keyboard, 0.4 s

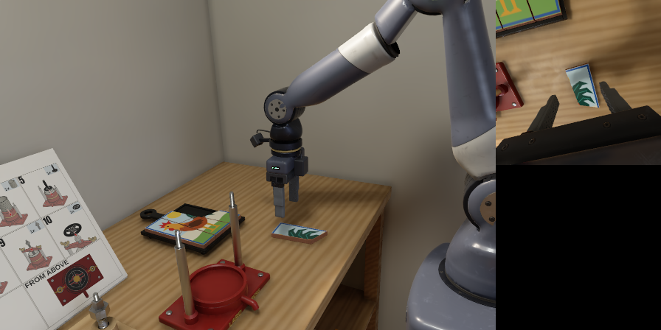R 58 393 776, -2 100 -1, 46 2 89, 73. Base. Camera 476, -3 35 94, 100 8 0

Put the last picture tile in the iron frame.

> d15 f25 s3 i1
